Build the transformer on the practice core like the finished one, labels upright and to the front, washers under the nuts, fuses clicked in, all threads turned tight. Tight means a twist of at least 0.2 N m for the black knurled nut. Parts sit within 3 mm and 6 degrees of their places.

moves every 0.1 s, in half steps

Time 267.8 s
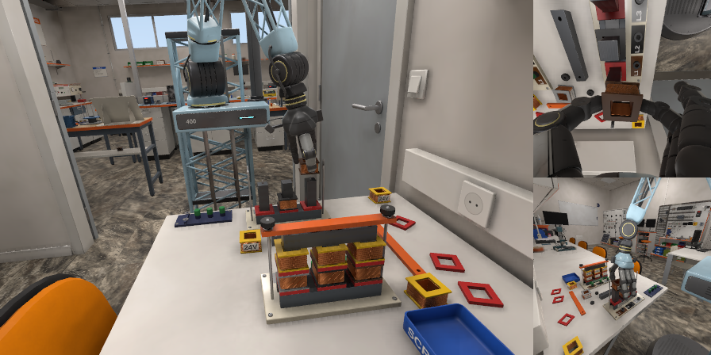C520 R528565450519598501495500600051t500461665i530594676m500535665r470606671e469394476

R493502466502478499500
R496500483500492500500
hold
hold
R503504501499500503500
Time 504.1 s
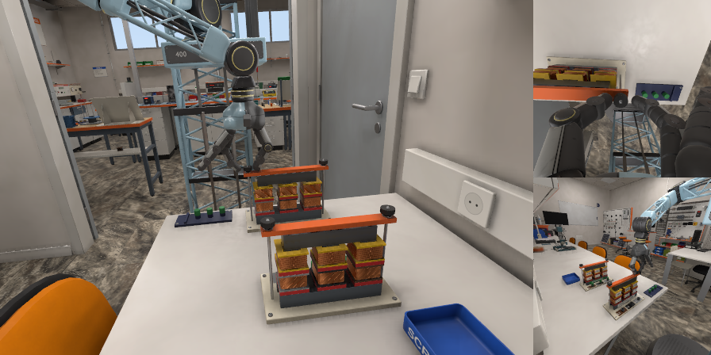C520 R482560441498600500402498481032t500471676i530623658m500526678r470623659e384433425

R500500500500412500500e526458492
R498500501500410500500e527460493
R500498500500410500500
R500500500500412500500e528460495
R500500500500412500500
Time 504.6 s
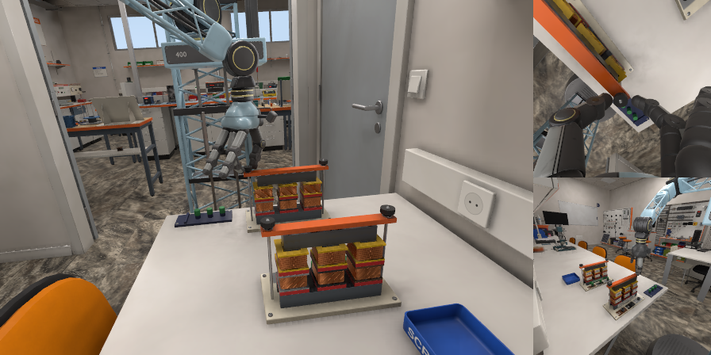C520 R482560440499600498448498415032t500471676i530623658m500526678r470623659e392422423

R500500500500412500500e527462496
R500498500500412500500
R500500500500412500500e530462498
R502500499500412500500
R500500500500412500500e532462500
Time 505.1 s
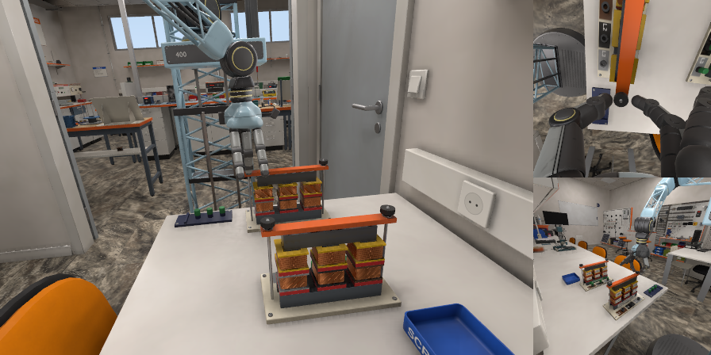C520 R482560440501600497527497404032t500471676i530623658m500526678r470623659e400411422

R500498500500412500500
R501500502500412500500e534462501
R502498499500428500500
R500500500500462500500
hold
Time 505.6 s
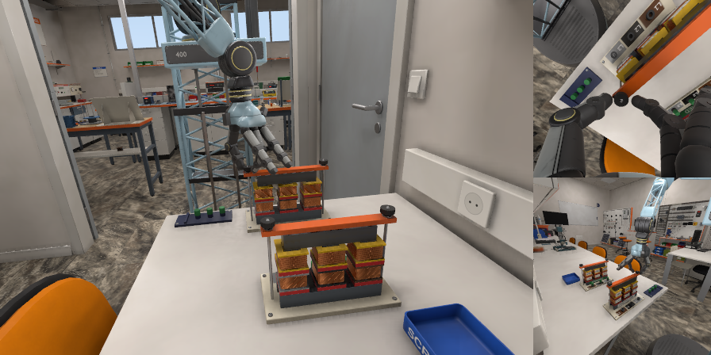C520 R482560440502600498575497434032t500471676i530623658m500526678r470623659e409402423

hold
hold
R503500501
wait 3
Rt500503500i500501499m500497500r500502498
Rt500504500m500496500
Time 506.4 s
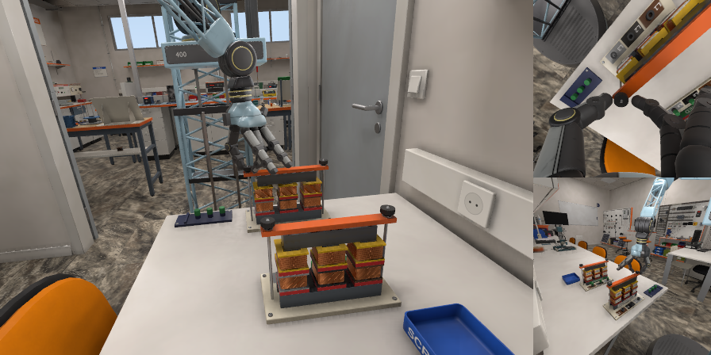C520 R483560440502600498575497434031t500472676i530623658m500526678r470622659e409402423

Rt500504500m500496500
Rt500504500m500496500
Rt500499500i500502498m500496500
Rt500499500m500496500
Rt500507498i500501499m500490497r500502498
Rt500519493i500498502m500475488r500499501
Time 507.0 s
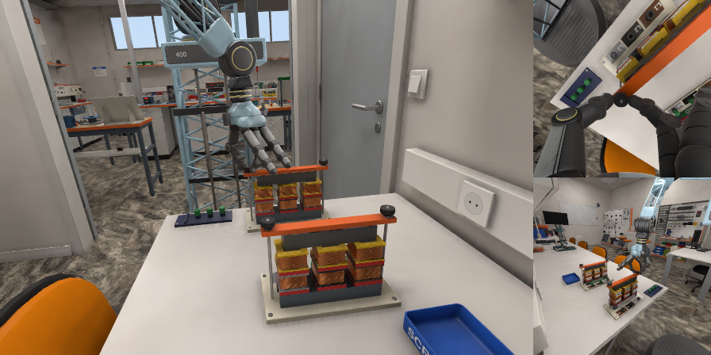C520 R483560440502600498575497434022t500474676i530622660m500519678r470621660e409402423

Rt500529487i500495504m500461478r500495504
Ri500492506m500462478r500493506
Rt500527488i500492506m500462479r500492506
Rt500526489i500494504m500463480r500492506
Rt500525489i500498501m500464481r500493505
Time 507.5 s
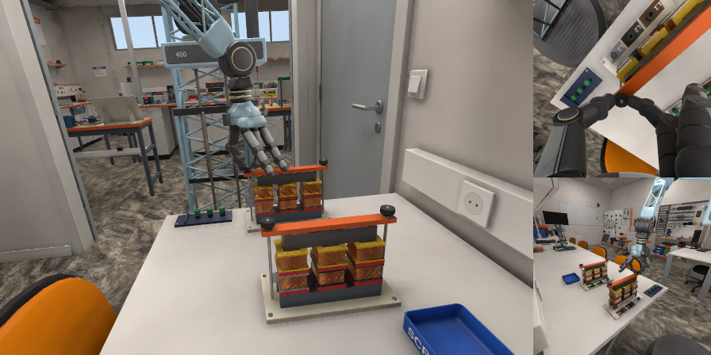C520 R483560441502600498575497434017t500478675i530608670m500518677r470612667e409403423

Rr500494504
Rt500524490i500503498m500465482r500498501
R500498500500514500500m500466482r500498501e490508500
R500498500500540500500i500504497r500498501
R500498500500544500500r500496502
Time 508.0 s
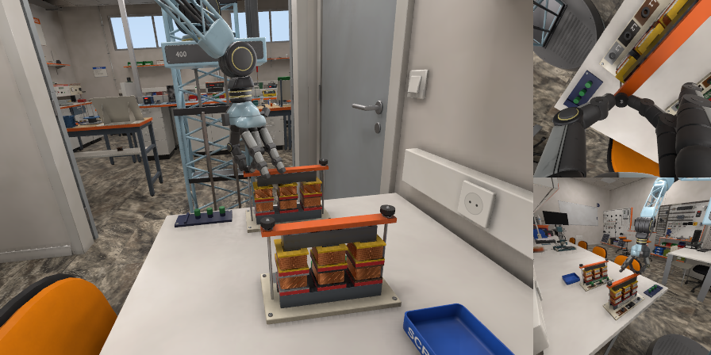C520 R483560441502600498565497424017t500478675i530605672m500518677r470607671e407405422

R502498499500524500500
R502498499t500523490m500467483r500496502e491506501
Rr500495502e494504502
Rm500468484r500495502
R500498500500520500500t500522491r500495502
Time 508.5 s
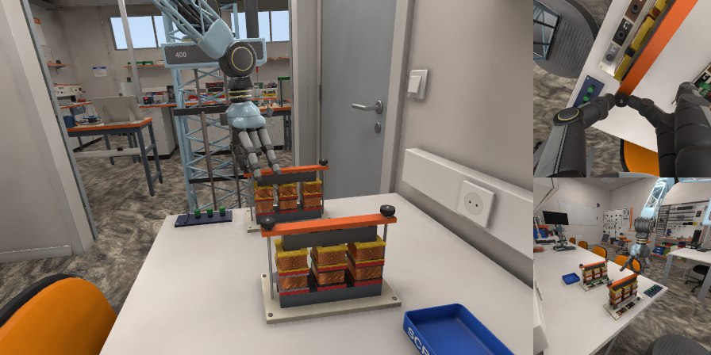C520 R483560440502600498557497418017t500478675i530602674m500517677r470599674e405406423

R500498500500554500500r500495502e476522500
R500498500500578500500
R500498500500560500500
R502498499500526500500m500469485
hold
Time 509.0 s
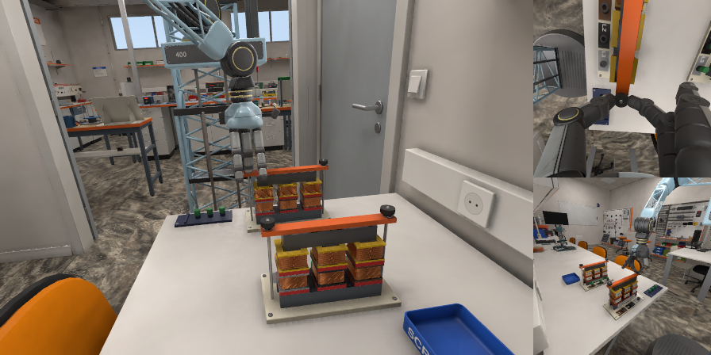C520 R482560441500600497517497401017t500477675i530602674m500517677r470595676e400411422

hold
R500498500500536500500e481520501
R500498500500572500500
R499498498500574500500t500521492m500471486e472536502
R499498498500542500500
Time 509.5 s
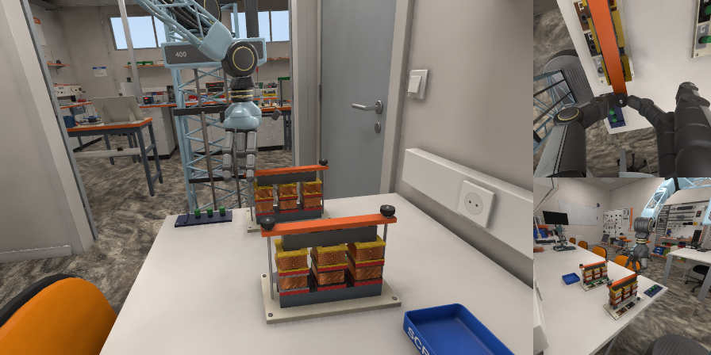C520 R482560441499600498479497402017t500477675i530602674m500517677r470595676e396417423

Rm500472486
Rt500521492m500472487
hold
Rt500512495i500504498m500483493
Rt500502499i500501500m500497499
Rt500499500m500501500
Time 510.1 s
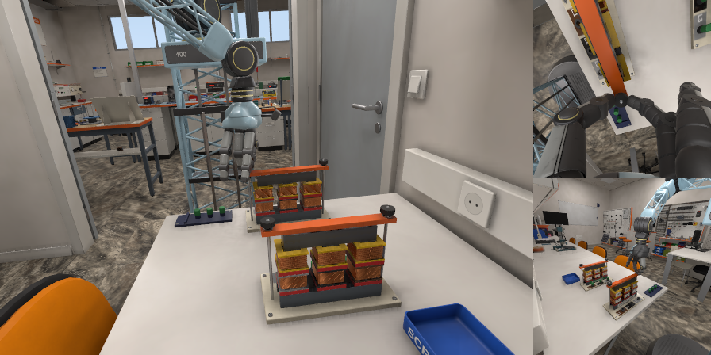C520 R482560440499600498474498404018t500476675i530603673m500518677r470595676e395417423

hold
R500500500t500500499m500501500
Rt500500499
Rt500497500i500506497m500505500r500505497
Rt500497500
Rt500497500r500505498
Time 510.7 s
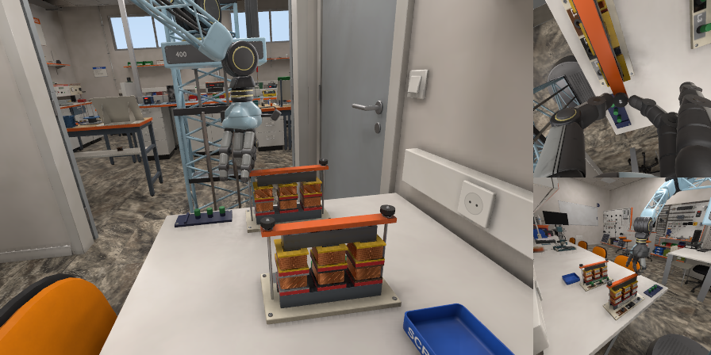C520 R482560440499600498473497404026t500473675i530603673m500522677r470598674e395417423

Ri500507496r500508496
Rt500500501i500512491m500502500r500516491
Rt500501500i500513490r500519488
Rt500501500i500512491r500517489
Ri500510492m500501501r500511492
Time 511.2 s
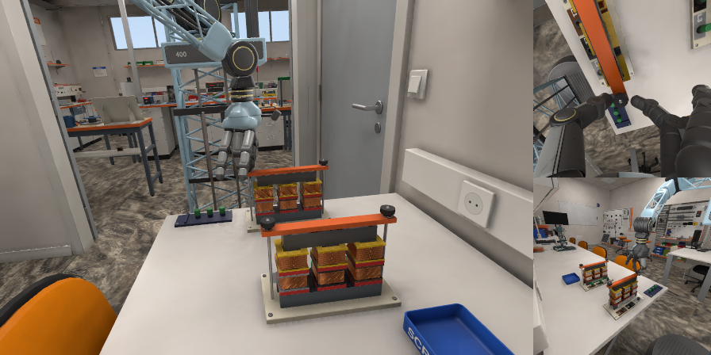C520 R482560440499600498473497404030t500472676i530618663m500525677r470618662e395417423

Rr500506495
Rt500502500i500503497m500499500r500503497
R501500502t500504500m500495500
Rt500504500
Rt500504500m500495500
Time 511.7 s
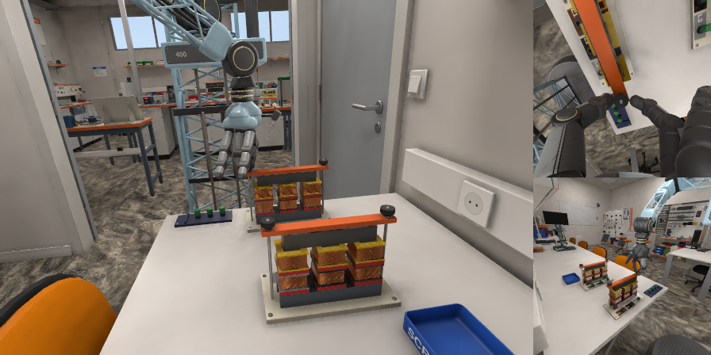C520 R483560441499600498473497404025t500475676i530621660m500523678r470622660e395417423

Rt500504500m500496500
Rt500505498i500503498m500492497r500502498
Rt500514495i500499500m500479491r500499500
R500500500500510500500t500522490i500495504m500467483r500496503
R500500500500532500500t500522490i500492506r500493505
